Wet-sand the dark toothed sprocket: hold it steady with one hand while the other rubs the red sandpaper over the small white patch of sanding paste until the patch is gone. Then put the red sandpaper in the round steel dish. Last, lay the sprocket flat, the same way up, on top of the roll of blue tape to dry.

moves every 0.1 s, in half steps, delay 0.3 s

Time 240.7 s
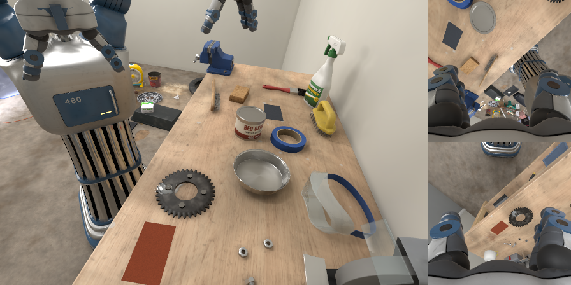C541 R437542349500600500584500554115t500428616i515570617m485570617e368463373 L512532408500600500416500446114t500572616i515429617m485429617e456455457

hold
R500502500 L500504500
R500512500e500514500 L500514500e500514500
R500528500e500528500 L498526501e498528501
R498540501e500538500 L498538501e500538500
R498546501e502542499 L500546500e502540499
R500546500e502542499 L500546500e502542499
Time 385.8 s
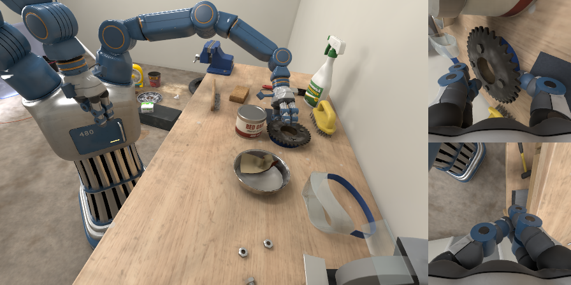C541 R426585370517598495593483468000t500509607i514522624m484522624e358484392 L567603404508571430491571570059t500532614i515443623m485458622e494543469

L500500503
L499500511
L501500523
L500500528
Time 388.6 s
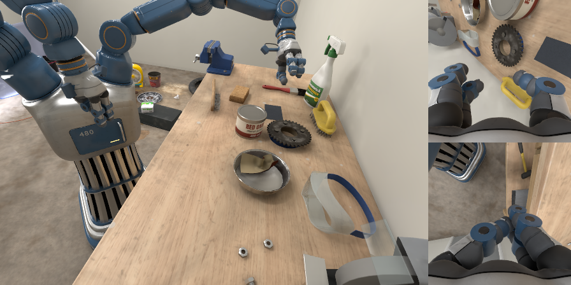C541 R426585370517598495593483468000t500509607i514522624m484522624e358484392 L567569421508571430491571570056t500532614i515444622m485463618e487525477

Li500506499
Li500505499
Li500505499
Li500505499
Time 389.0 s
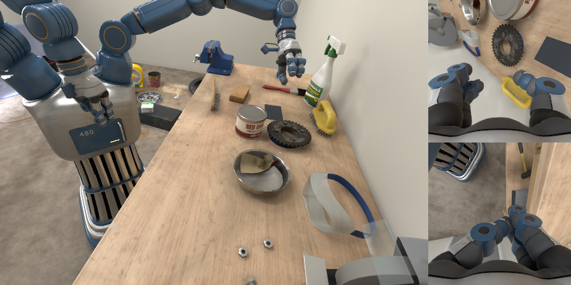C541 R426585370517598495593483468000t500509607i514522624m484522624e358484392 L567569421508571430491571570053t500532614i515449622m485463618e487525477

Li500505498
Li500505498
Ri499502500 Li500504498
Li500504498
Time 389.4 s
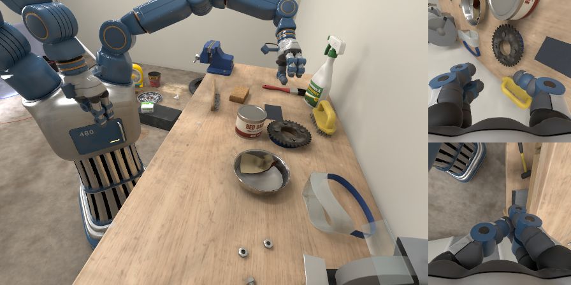C541 R426585370517598495593483468000t500509607i514522624m484522624e358484392 L567569421508571430491571570050t500532614i515456620m485463618e487525477

hold
hold
hold
hold
hold
hold
hold
hold
hold
hold
hold
hold
hold
hold
hold
hold
hold
hold
Ri499502500
hold
hold
hold
hold
hold
hold
hold
hold
hold
hold
hold
hold
hold
hold
hold
hold
hold
Ri499502500
hold
hold
hold
hold
hold
hold
hold
hold
hold
hold
hold
hold
hold
hold
hold
hold
hold
hold
hold
Ri499502500
hold
hold
hold
hold
hold
hold
hold
hold
hold
hold
hold
hold
hold
hold
hold
hold
hold
Ri499502500
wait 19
Ri499502500
hold
hold
hold
hold
hold
hold
hold
hold
hold
hold
hold
hold
hold
hold
hold
hold
hold
hold
Ri499502500
hold
hold
hold
hold
hold
hold
hold
hold
hold
hold
hold
hold
hold
hold
hold
hold
hold
hold
Ri499502500
done
